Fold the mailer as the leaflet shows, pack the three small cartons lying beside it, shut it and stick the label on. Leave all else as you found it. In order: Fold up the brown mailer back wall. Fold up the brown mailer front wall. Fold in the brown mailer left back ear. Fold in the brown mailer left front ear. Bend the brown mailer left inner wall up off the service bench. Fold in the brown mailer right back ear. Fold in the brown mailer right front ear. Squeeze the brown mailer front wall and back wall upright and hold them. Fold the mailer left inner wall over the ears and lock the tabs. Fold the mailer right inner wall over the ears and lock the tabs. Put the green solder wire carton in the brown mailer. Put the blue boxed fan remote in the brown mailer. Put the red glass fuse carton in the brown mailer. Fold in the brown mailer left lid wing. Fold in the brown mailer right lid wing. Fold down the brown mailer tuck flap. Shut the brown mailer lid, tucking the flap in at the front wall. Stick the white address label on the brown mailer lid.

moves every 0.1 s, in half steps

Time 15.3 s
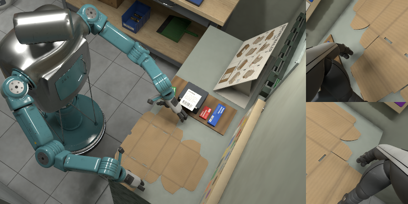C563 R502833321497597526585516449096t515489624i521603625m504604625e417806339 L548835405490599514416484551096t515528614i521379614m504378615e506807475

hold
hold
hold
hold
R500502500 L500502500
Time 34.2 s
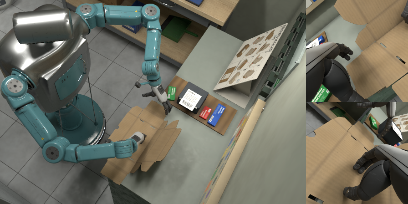C563 R506838362501600497560502580045t515516624i521576624m504577625e425802343 L529832415478597492420487559096t515528613i521378614m504383617e519773506

R498528500 L505486513474524511500
R498528498i500504502m500501501 L503488514474524511500
L505488513474524511500
R497528496495502505500i501506502m500502501 L505490515472524511500
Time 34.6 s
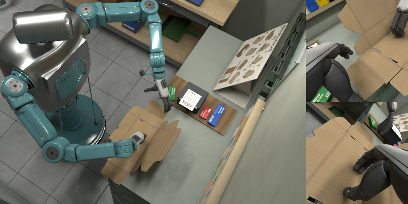C563 R506838363501600497561501579044t515516624i521574624m504576625e424803343 L529829418468592478433494574096t515527614i521378614m504379616e516775518

Rm500502501 L505490515472524511500
Ri501508502m500503501 L503492514473522509500
L498494513475522507500
Ri500509502 L486502515475518498500
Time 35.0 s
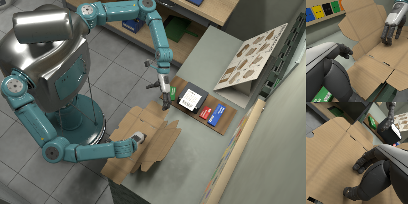C563 R506838362501600497562501579045t515516624i522574625m504577625e424803343 L528826420458585467446506584096t515527614i521378614m504379616e514780525

L472510515478512490500
Ri500510501m499502501 L458520514483504483500
L451524511486498478500
Ri500511501 L447526510488496478500e484494534
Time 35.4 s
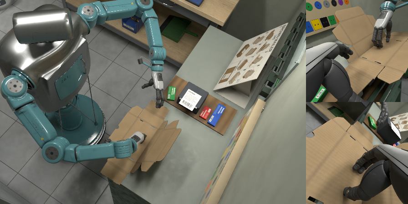C563 R506838362501600498562501579045t515516624i521575625m504578625e424803343 L521829423467584457451524584096t515528614i521378614m504379616e509783533

R498530498 L450522507488496482500e486502525
Ri500512501 L456520502491496483500e483524519
L461520499491496483500
Ri500513501 L460522495490494481500
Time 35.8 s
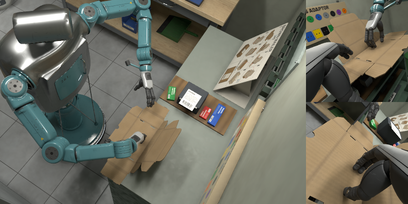C563 R506838362501600498561501579045t515516624i521575625m504578625e424803343 L511833424479584450452536580096t515528614i521378614m504379616e506787538

Rm500501501 L456526492490492479500
Ri500513501 L449528487488490478500
Ri500514501 L442534482485486476500
L435538478483484473500
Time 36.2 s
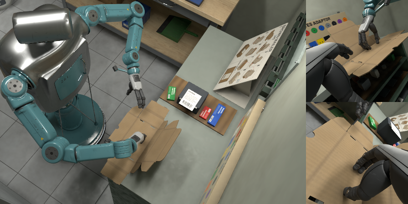C563 R506838362501600498561501579046t515516624i521575625m504578625e424803342 L501839421496581442454550573096t515528614i521378614m504379616e497805539

Ri500515501 L432540474482482471500e417616483
L432540474482482471500
Ri500515501m500500501 L438540473485480472500
Ri500516501 L448540471487476476500
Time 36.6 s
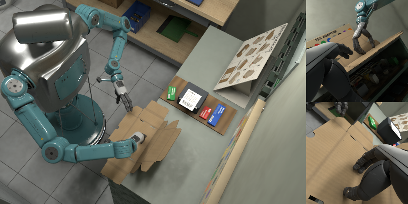C563 R506838362501600498561501579046t515516624i521576625m504579626e424803342 L487846416520572433457568560096t515528614i521378614m504379616e477828535

L457540467490472478500
L463540466490468479500e389562448
Ri500516500m500499500 L467540465493468483500
Ri500517500 L471540465493468485500
